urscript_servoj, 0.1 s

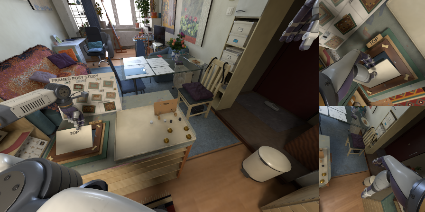R joints 125 30 -81 74 -94 97 -137, 591 -161 543, 0 0 -100, 100 0 0, 96, tips 15 -12 123, 21 106 124, 4 106 125, -13 107 122, -28 104 102. L joints 96 105 -104 93 87 -87 30, 276 611 108, -51 -40 -76, -54 -54 64, 15, tips 15 -32 124, 24 -61 125, 7 -62 126, -10 -40 66, -21 -39 59. Torso joints 720. Base. Head 25 41. Camera 126 35 600, 68 32 -66, 42 -91 0
servoj([2.1896, 0.5297, -1.4165, 1.2939, -1.6321, 1.6994, -2.3826]) # right
rq_move(0) # right
set_thumb([0.015, -0.012, 0.123]) # right
set_index([0.021, 0.106, 0.124]) # right
set_middle([0.004, 0.106, 0.125]) # right
set_ring([-0.013, 0.107, 0.122]) # right
set_little([-0.028, 0.104, 0.102]) # right
servoj([1.6842, 1.8302, -1.8167, 1.6181, 1.5104, -1.5129, 0.5274]) # left
rq_move(215) # left
set_thumb([0.015, -0.032, 0.124]) # left
set_index([0.024, -0.061, 0.125]) # left
set_middle([0.007, -0.062, 0.126]) # left
set_ring([-0.010, -0.040, 0.066]) # left
set_little([-0.021, -0.039, 0.059]) # left
set_torso([0.720])
set_base([0.000, 0.000, 0.0000])
set_head([0.4332, 0.7201])

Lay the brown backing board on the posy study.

servoj([1.6618, 1.7849, -1.8641, 1.5554, 1.5267, -1.4399, 0.5120]) # left
set_little([-0.021, -0.040, 0.060]) # left
set_base([0.000, 0.000, 0.0002])
